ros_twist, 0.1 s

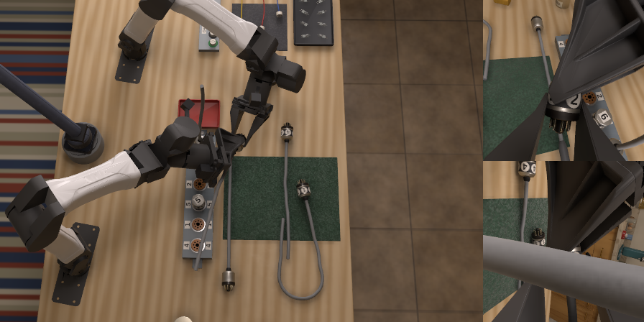R 398 7 976, 83 25 -49, 39 37 84, 44. L 405 22 974, -15 -82 -55, -99 17 1, 30. Camera 523 -541 2390, -7 34 -94, 98 19 0

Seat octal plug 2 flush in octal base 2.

right_twist: {linear: {x: 0.000, y: 0.000, z: 0.000}, angular: {x: 0.01, y: -0.02, z: 0.01}}
right_gripper: {position: 0.042}
left_twist: {linear: {x: 0.000, y: 0.000, z: 0.000}, angular: {x: 0.00, y: 0.00, z: 0.00}}
left_gripper: {position: 0.020}
